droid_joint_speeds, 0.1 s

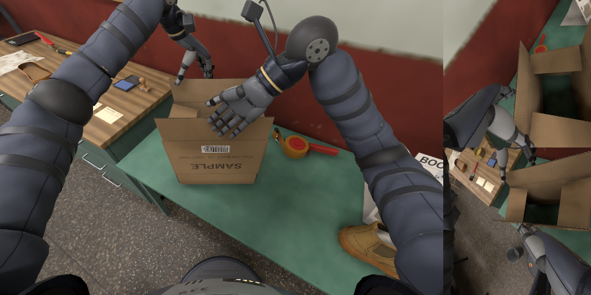R joints 63 26 -40 117 94 -93 110, 382 27 1198, -58 72 -38, 65 13 -75, 30, tips 55 104 74, 26 143 97, 5 154 102, -17 142 101, -40 123 85. L joints 86 16 -60 60 77 -92 -15, 646 86 1144, -15 22 -96, -56 78 27, 96, tips 15 12 123, 21 -106 124, 4 -107 125, -12 -107 121, -27 -103 103. Torso joints 757. Base. Head 0 52. Camera 126 0 1461, 62 0 -79, 0 -100 0

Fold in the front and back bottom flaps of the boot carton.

[0.06, -0.07, -0.04, -0.48, -0.04, -0.01, -0.39, 0.68, 0.000, 0.000, 0.000, 0.000, 0.000, 0.000, 0.000, 0.000, 0.000, 0.000, 0.000, 0.000, 0.000, 0.000, 0.000, -0.03, 0.08, -0.02, 0.32, 0.04, -0.23, 0.20, 0.00, 0.000, 0.000, 0.000, 0.000, 0.000, 0.000, 0.000, 0.000, 0.000, 0.000, 0.000, 0.000, 0.000, 0.000, 0.000, -0.001, 0.000, 0.000, 0.00, 0.00, 0.00]
